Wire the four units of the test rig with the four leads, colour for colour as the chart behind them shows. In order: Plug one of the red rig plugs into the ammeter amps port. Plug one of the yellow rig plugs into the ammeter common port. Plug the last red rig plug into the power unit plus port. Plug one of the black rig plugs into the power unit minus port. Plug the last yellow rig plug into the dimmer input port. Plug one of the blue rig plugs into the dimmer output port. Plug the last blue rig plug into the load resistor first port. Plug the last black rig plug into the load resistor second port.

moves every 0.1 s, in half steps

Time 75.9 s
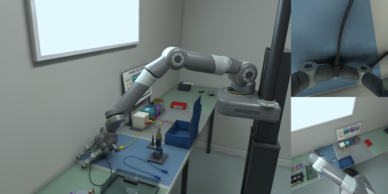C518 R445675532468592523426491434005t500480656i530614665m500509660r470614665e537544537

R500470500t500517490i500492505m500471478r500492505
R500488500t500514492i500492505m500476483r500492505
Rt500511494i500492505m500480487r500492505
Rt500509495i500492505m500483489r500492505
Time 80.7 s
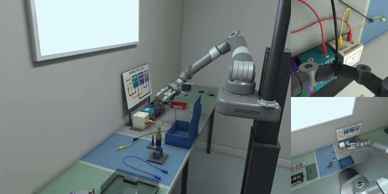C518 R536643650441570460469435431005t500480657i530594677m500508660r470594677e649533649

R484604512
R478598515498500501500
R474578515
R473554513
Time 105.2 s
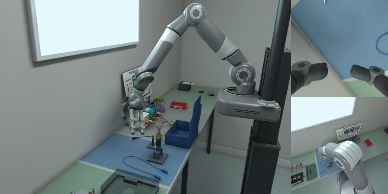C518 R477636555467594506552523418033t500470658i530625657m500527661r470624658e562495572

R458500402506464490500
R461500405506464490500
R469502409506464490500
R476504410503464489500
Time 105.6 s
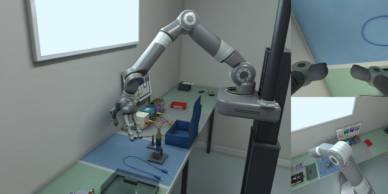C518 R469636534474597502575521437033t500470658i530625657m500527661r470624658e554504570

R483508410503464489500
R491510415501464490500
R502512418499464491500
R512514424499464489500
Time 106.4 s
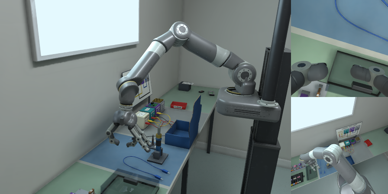C518 R480644502494599491599505486033t500470658i530625657m500527661r470624658e543518564

R594536467491470489500
R596538475491474489500
R598540478490476490500
R596542479490476490500
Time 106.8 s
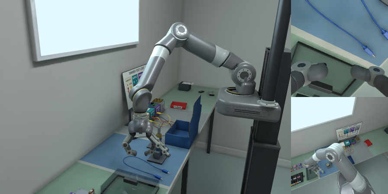C518 R502653496503599484600498506033t500470658i530625657m500527661r470624658e543520567

R593548481490476490500
R586552481490478490500
R563550485492486493500
R539544492495492496500
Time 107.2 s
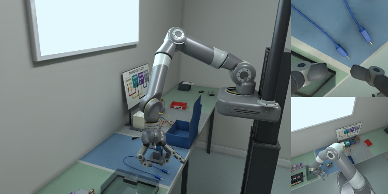C518 R518664492511597479598493520033t500470658i530625657m500527661r470624658e540525569

R519526496
hold
R501500502
hold
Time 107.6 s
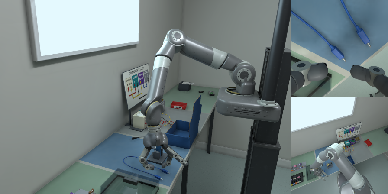C518 R519666492512597478598492521033t500470658i530625657m500527661r470624658e539527569

R500504500498498501500
R499526498498494501500
R498548497500492500500
R498552497499494498500
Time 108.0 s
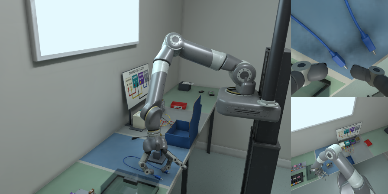C518 R519673491513597478596492525033t500470658i530625657m500527661r470624658e538532568

R499540498500496500500
R498530501
R500524500
R500514500500500500500
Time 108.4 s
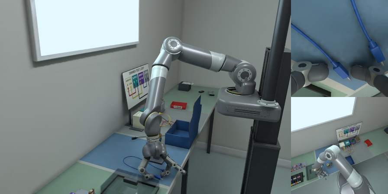C518 R519678491513597478596493526031t500472656i530625657m500527660r470624658e536537566

Rt500503502m500494500
Rm500495500
Rm500495500
Rt500502502m500495500
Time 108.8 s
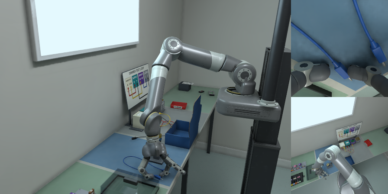C518 R518678491512597478596494527025t500474656i530625657m500522660r470624658e536537566

Rt500502502m500495500
Rm500495500
Rt500503502m500495500
Rm500495500
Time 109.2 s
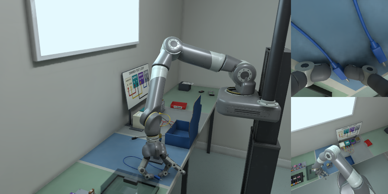C518 R518678491512597478596494527017t500476656i530625657m500516660r470624658e536537566

Rt500503502m500495500
Rt500503501m500495500
Rt500504501m500495500
Rt500503499i500499500m500493496r500500499
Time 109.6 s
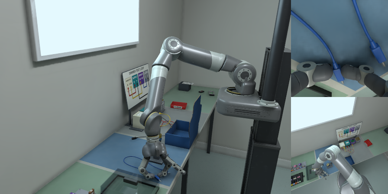C518 R518678491512597478596494527011t500478656i530625657m500512660r470624658e536537566

Rt500511495i500496503m500481487r500497502
Rt500518490i500493506m500471477r500494505
R505498501t500520489i500492506m500470475r500493506
R505482501t500521489i500492506m500469476r500494505
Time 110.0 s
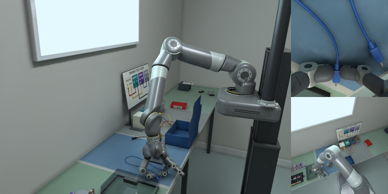C518 R519678491513597479596493526006t500481655i530617663m500510658r470614666e536537566

R502468499t500520490i500492506m500469478r500495504
R500462500t500517492i500492505m500473482r500493505
R500472500t500513493i500492505m500477485r500492505
Rt500510495i500492505m500482488
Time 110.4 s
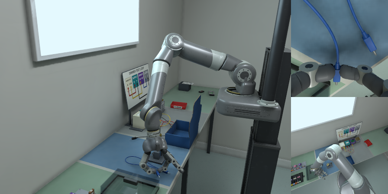C518 R519671491513597479596493526005t500481656i530608669m500510660r470606672e537533568

R500498500t500509496i500492505m500484490r500498501
Ri500492505r500499501
Ri500491504r500499501
R500488500
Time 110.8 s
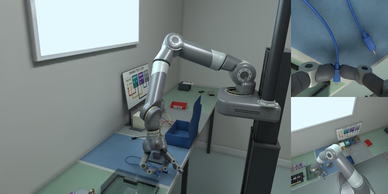C518 R519671491514597479596492526006t500481657i530598675m500510660r470604673e537533568

R499464498i500495502r500502498
R498438497500502504500
R497416495501506506500
R496402493501508506500
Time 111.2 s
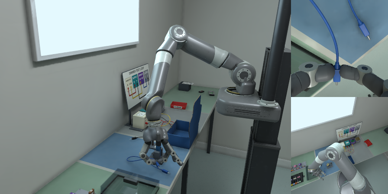C518 R518656490509597478597496523006t500481657i530595676m500510660r470601674e542523569

R495394491502510508500t500510495m500482489r500506496
R493392492502512508500t500513493m500479486
R493390492501512509500t500515492m500476483
R490390494501514509500t500517490m500473480
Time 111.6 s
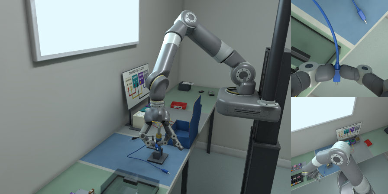C518 R516632489500598479599503514005t500481656i530595676m500510660r470602674e553505570

R489392497501516509500t500519488m500470476r500506496
R489392497500516507500t500521487m500467473
R487392498500516507500
R486392499500518507500t500522486m500465472
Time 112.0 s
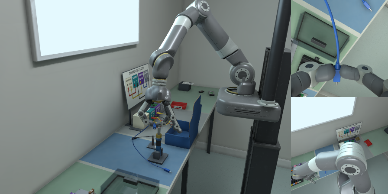C518 R514608488491597479600509502005t500482656i530595676m500510660r470603674e567491571

R486392499499518505500
R487390501497518506500
R485390502497520506500
R482394505496522505500
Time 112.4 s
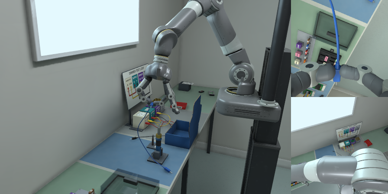C518 R511583488483596479598514486005t500482657i530595676m500510660r470603674e582481571

R478394510494524506500
R473396518494524506500
R468398525493526504500
R462406534493530504500
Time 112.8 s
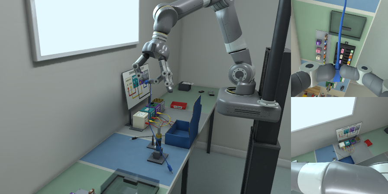C518 R504561493475594478593517466005t500482657i530595676m500510660r470603674e594475570

R455412542490532503500
R451420551489534501500
R444428560489536501500
R439440567488536500500
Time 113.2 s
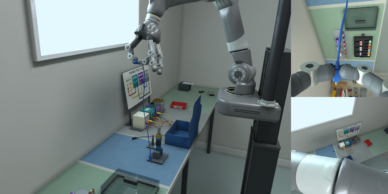C518 R493543504468592478580514442005t500482657i530595676m500510660r470603674e600473569

R438452572487536498500
R443462581487536498500
R451466588487536498500
R464468594487534498500
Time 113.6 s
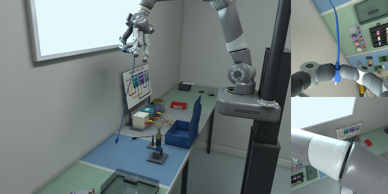C518 R481535522464591478562505421005t500482657i530595676m500510660r470603674e598474573

R476472603489534497500
R490478607493532495500t500521487i500499501m500467474
R500482608494530494500t500518489i500495502m500470478r500503498
R510486607495528496500t500515492m500475483e528494509
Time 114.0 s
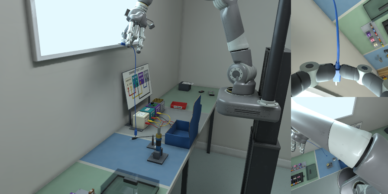C518 R479530546462591481541498409005t500482657i530593677m500510660r470602674e602473575

R520490608495526496500t500512494m500479487
R528494606497524495500t500510495i500499500m500482489
R532496604499522494500i500502499r500505497
R535498602500520496500t500513493i500503499m500478486
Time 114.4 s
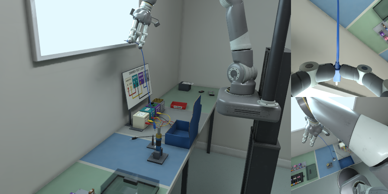C518 R485529569462591485524494403005t500481657i530591677m500510661r470603674e609471575

R540500602500520496500t500516491i500503499m500475483r500506496
R544500601501520495500t500513493i500501500m500479487r500503498
R545500599501518495500t500512493m500480487
R547504598501518495500t500512494
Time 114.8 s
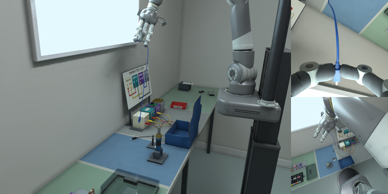C518 R495529592463592491510494401005t500481657i530593677m500510661r470604673e615470572

R549504598501518495500t500513493m500478486
R551504597503518494500t500512493m500480487
R552506595503518494500i500501500r500503498
R554510594504516495500t500512494
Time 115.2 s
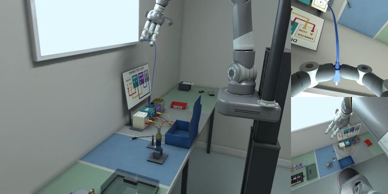C518 R506530613466594497496495400005t500481657i530593677m500510661r470604673e617469571

R556510594504516495500t500511495m500482489
R560510592504518495500
R561512590504518495500t500511494
R561514587504516495500t500512493i500500499m500480487
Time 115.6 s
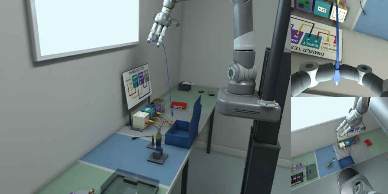C518 R519533634468595503484498401005t500481657i530594677m500510661r470605673e619469571

R565516585506516494500
R568520583506514494500t500511494m500482489
R571520579507514496500
R571524577509514495500i500501500
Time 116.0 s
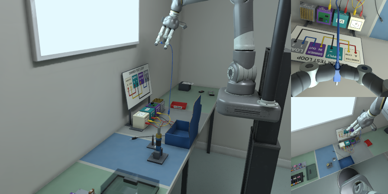C518 R534537652472595511473503404005t500481657i530594676m500510661r470605672e621469572

R572530574508514493500t500512493m500480487
R570538573504512495500
R568546574503512498500i500499500
R566554571503510498500t500511494m500482489e512504532
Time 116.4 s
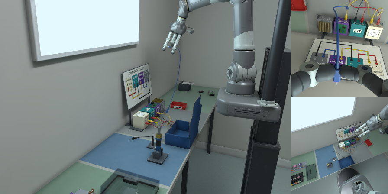C518 R550547668476596516464507407005t500481657i530594676m500510661r470605672e622470576

R558562566502508499500t500512493m500480487
R552572562498508501500t500514492i500501500m500477484
R545580559494506501500t500512493i500500501m500480487
R541586555492506502500t500514492m500477485
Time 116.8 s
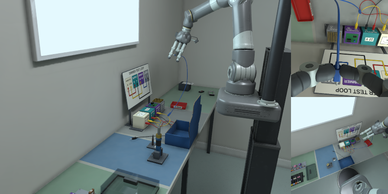C518 R561563682476596514460503409005t500481657i530594676m500510661r470605672e625472587

R533590550493504504500
R528596544491504505500i500499500m500477484
R523600540490502506500t500517490m500474481
R518604536487502505500t500519488i500501499m500471478
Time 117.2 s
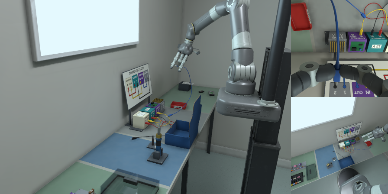C518 R566585691473596507458494410005t500482657i530593677m500510661r470605672e627479604

R513604531485502506500t500521487m500468475
R507606524484500509500t500522485m500465471
R504608516482500508500
R498608508480500509500t500522485
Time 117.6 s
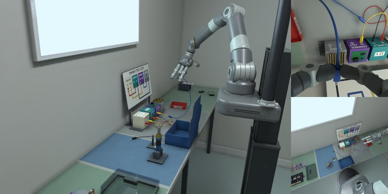C518 R568608696467594493458479412005t500482657i530594676m500510661r470605672e630491623

R491608501478498510500t500521486i500499500m500466473
R482608489476498511500t500518489i500498501m500470478r500502499
R476604479474498510500t500517490m500472480
R469598470472498511500t500514492i500497501m500476484r500501499
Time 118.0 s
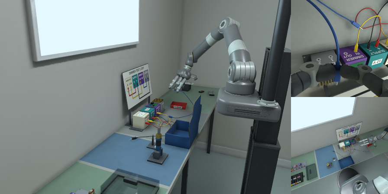C518 R563632693460588474462459417005t500482657i530593677m500510661r470606672e632510640

R462596462473498513500t500512493m500478486
R457594458473498513500i500499500
R456590459474496510500t500515491i500502499m500475483r500498501
R452588461476496511500t500512493i500501500m500479486r500496502
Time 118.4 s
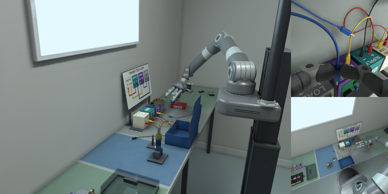C518 R554652683454577455469439427005t500482657i530592677m500510661r470605672e630532651

R447588464480498509500t500510494i500501500m500482488
R448576470485500506500t500512493i500501500m500480487r500497502
R454556480493500504500t500514492i500502499m500476484r500497501
R469534490498500504500t500516490m500473481
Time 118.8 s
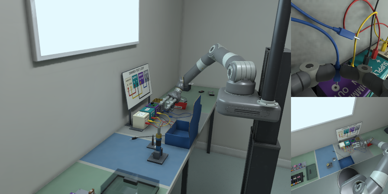C518 R543667677451570448473431433005t500482657i530593677m500510661r470600674e623552656

R486514496t500518489m500470478r500499500
Rr500497501
Rt500515491i500496502m500475483r500494503
Rt500512493i500495502m500480487r500493503
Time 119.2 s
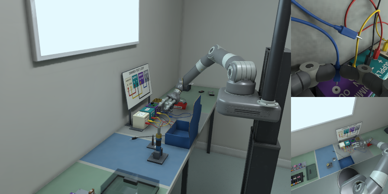C518 R542668677451570448473431433005t500482657i530592677m500510661r470596676e622554656

R494500501502502499500t500511494i500497501m500482489
R484498504502506499500i500501500
R478498506500506500500
R481500506i500503499r500501499
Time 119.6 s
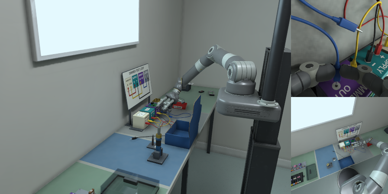C518 R539668678449570449470431434005t500481657i530592677m500510661r470593677e621554656

R485500506
R488500507
R487500505
R487498505t500513493i500501499m500478486r500501500
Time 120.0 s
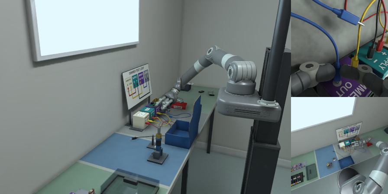C518 R536668679449570450470431434005t500482657i530593677m500510661r470593676e619555656

R487498505t500515491m500475482
R487500505t500517489m500472479
R485500506t500519488i500501500m500469476
R483500507t500521486m500466473
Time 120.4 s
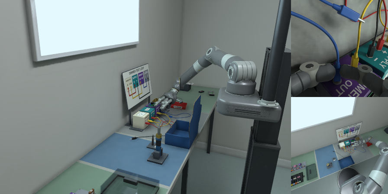C518 R536668680449570449470431434005t500482657i530594676m500510660r470594676e618556656

R480500509t500522486m500465471
R477500508
R481502506
R477500508
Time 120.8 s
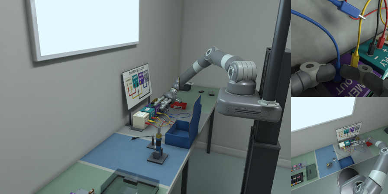C518 R535668680449570449470431434005t500482657i530595676m500510660r470594676e617557656

R475500509
hold
hold
R490500503
R502500499
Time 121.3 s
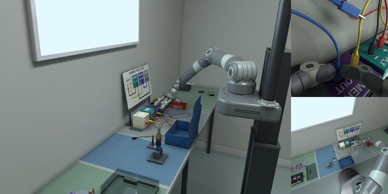C518 R535668680449570450471431434005t500482657i530595676m500510661r470594676e617557656

R503500498
hold
hold
Rt500512493m500479487
Rt500500499m500499500
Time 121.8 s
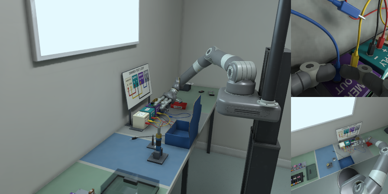C518 R535668680449570450471431434005t500482657i530595676m500510661r470594676e618556656

Rt500498500m500501500
Rt500497500m500502500
Rt500497500m500503500
Rt500492501i500509496m500510500r500509496
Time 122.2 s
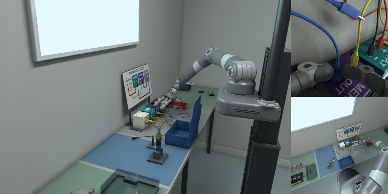C518 R535668680449570450471431434011t500479657i530595676m500513661r470595676e618556656

Rt500490502i500517491m500513499r500517491
R500500500t500495501i500520488m500509499r500517491
Rt500501500i500519487m500504499r500516489
Ri500514489r500513490
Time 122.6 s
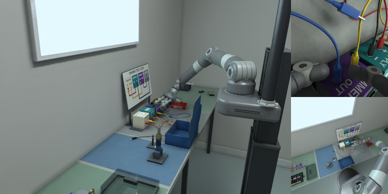C518 R535668680449570450470431434027t500473658i530616664m500523660r470614666e618556656

Ri500510492m500499500r500511492
Ri500506495r500509493
hold
hold
